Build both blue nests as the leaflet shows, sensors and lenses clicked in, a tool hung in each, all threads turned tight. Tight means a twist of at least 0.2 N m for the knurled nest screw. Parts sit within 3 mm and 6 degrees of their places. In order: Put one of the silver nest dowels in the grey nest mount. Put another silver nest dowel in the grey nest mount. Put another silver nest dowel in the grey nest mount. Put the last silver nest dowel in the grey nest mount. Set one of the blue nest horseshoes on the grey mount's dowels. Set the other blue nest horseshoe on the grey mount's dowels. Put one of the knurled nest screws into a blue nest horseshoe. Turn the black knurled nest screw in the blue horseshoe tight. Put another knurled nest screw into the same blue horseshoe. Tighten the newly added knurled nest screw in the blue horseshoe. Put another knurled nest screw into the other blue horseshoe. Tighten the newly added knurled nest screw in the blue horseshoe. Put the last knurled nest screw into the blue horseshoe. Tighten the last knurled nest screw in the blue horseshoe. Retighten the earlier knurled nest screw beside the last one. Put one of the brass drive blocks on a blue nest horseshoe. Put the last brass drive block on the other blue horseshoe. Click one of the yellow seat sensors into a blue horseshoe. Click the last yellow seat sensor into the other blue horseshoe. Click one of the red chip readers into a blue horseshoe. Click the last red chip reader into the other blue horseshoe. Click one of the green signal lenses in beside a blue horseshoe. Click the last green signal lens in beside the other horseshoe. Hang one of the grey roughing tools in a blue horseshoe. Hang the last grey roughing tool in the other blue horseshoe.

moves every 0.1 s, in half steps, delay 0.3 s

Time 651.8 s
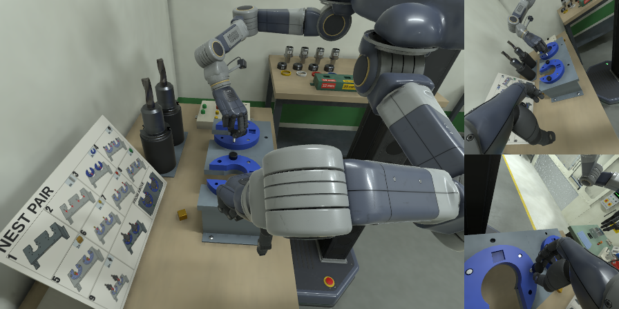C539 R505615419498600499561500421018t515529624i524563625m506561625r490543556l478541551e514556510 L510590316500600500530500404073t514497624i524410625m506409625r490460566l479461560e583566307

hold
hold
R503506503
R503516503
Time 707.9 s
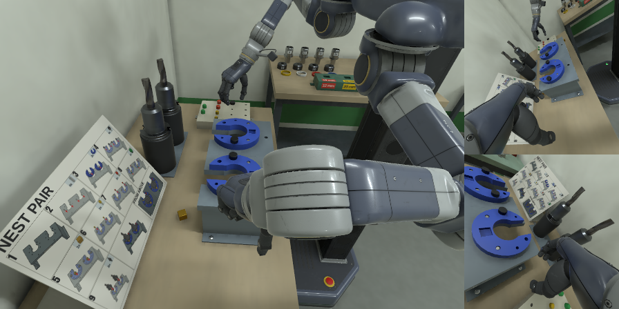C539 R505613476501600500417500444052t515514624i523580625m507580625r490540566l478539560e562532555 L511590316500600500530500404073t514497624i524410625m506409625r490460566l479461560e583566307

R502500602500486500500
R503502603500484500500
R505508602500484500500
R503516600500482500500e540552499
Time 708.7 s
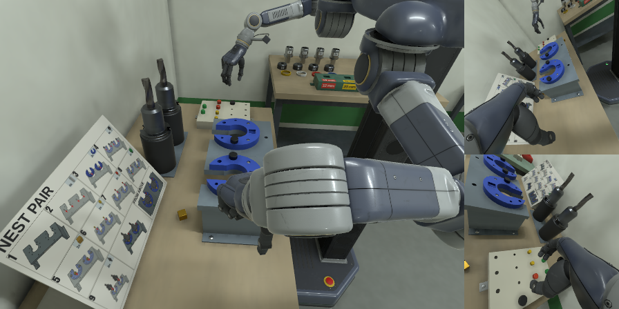C539 R505617521500600499432500427052t515514624i523580625m507580625r490540566l478539560e594549560 L511590316500600500530500404073t514497624i524410625m506409625r490460566l479461560e583566307

R502588532503482500500
R502582516503486500500e477548492
R501562504501492501500e484532493
R504538501
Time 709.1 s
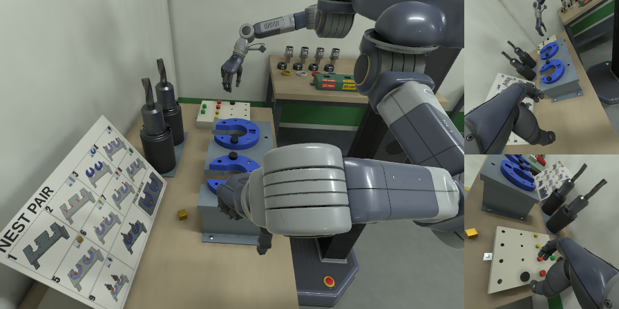C539 R505634533500600499443499418052t515514624i523580625m507580625r490540566l478539560e591562558 L510589316500600500530500404073t514497624i524410625m506409625r490460566l479461560e583566307

R503516500
R501504501
hold
hold
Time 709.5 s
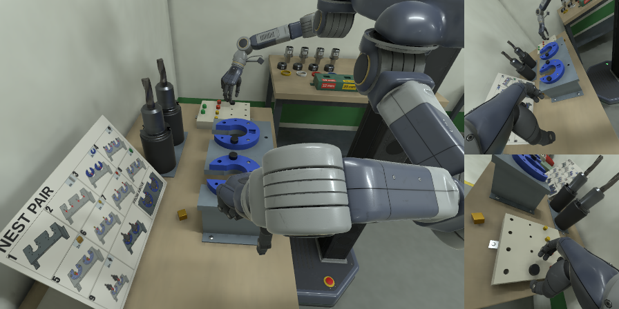C539 R505644534500600500446500416052t515514624i523580625m507580625r490540566l478539560e589568557 L511590316500600500530500404073t514497624i524410625m506409625r490460566l479461560e583566307

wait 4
R501508499t500504500i500497500m500497500
R500516497t500506500i500495500m500495500
R500520497
R499518499t500504500i500495500m500495500
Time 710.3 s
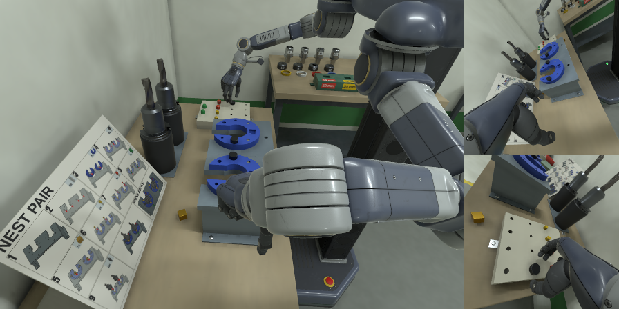C539 R505644534500600500446500416052t515514624i523580625m507580625r490540566l478539560e589568557 L511590316500600500530500404073t514497624i524410625m506409625r490460566l479461560e583566307

R500512500t500504500i500495500m500495500
Ri500495500m500495500
Rt500503500i500495500m500495500
R503498500t500504500i500495500m500495500
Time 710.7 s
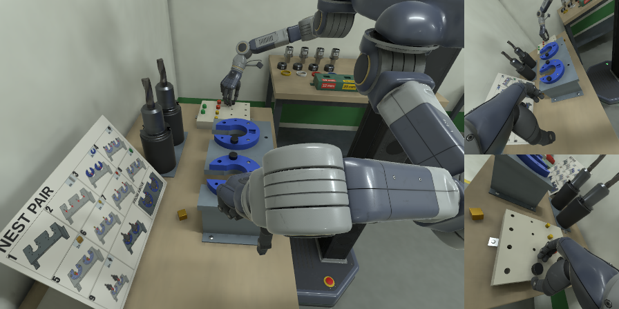C539 R504648533500600500446500416040t515520624i523574625m507574625r490540566l478539560e588570556 L510590316500600500530500404073t514497624i524410625m506409625r490460566l479461560e583566307

Ri500495500m500495500
Rt500504500i500495500m500495500
Rt500504500i500495500m500495500
Rt500504500i500495500m500495500
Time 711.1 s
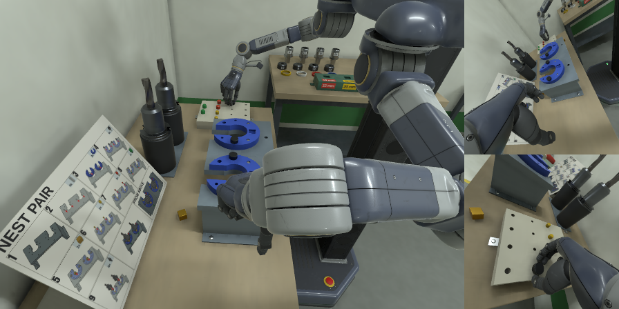C539 R504649533500600500446500416028t515524624i523567625m507567625r490540566l478539560e588571556 L511590316500600500530500404073t514497624i524410625m506409625r490460566l479461560e583566307

Rt499500500i500495500m500495500
Rt500501500i500499500m500499500
Rt501510497i499496498m499497498r500501499l501500499
Rt502519495i499494497m499495497r500500497l501500497
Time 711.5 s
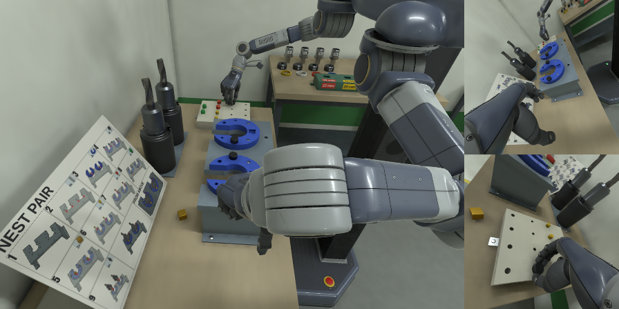C539 R504649533500600500446500416022t515526625i524563626m507562626r490540566l478539560e588571556 L511590316500600500530500404073t514497624i524410625m506409625r490460566l479461560e583566307

Rt502522493i499491497m499492496
Rt502520494r500500497l501500497
Ri498489497m500491496r500500497l501500497
hold
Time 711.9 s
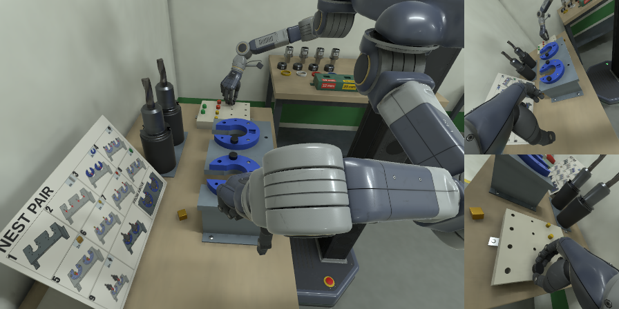C539 R504649533500600500446500416019t515529624i524562625m506562625r490540563l479539557e588571556 L511590316500600500530500404073t514497624i524410625m506409625r490460566l479461560e583566307

Rr500500497l500500498
R501498499r500500497l500500498
hold
hold
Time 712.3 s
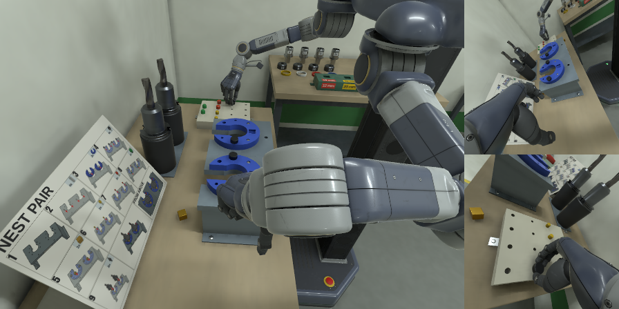C539 R504649533500600500446500416018t515529624i524562626m506561625r490540561l479539555e588571556 L511590316500600500530500404073t514497624i524410625m506409625r490460566l479461560e583566307

R500488500t501519494r500501498l500501499
R500472500
R503448500e504466510
R501426499r499501499l500501499e507452513
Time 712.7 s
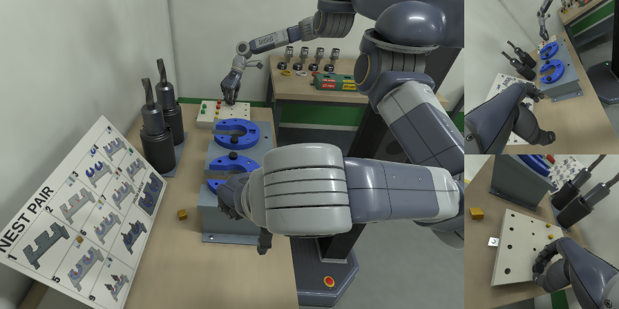C539 R504648533500600500446500416019t515529624i523562626m506561625r491540558l479539553e588570556 L511590316500600500530500404073t514497624i524410625m506409625r490460566l479461560e583566307

R501410490e509450511
R503406483e509450508
R502408469t502519494r500502499l500501499e504448507
R502414455e503448506
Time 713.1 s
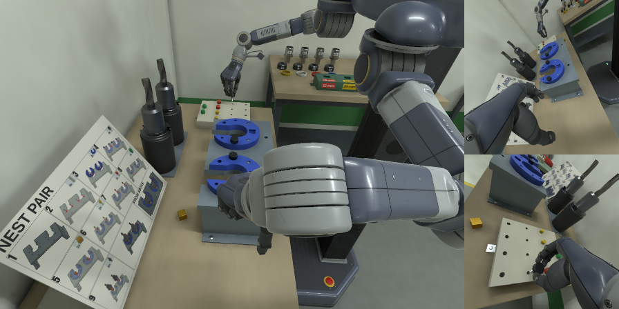C539 R504633532500600500446500416018t515529624i523562625m506561625r490541556l478541552e590561559 L511590316500600500530500404073t514497624i524410625m506409625r490460566l479461560e583566307

R505426438e494456503
R504440424e489458503
R503458414e482464502
R504472407e472470501
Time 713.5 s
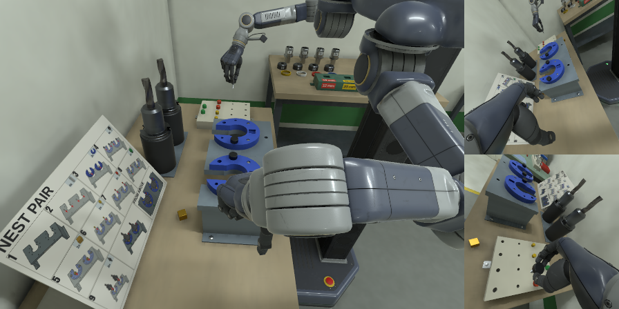C539 R505616524500600500446500416018t515529624i523562626m506561625r490543556l478542551e591552560 L511590316500600500530500404073t514497624i524410625m506409625r490460566l479461560e583566307

R502484402e460472501
R502494402e449472498
R505498402e438472493
R505498402e432470490
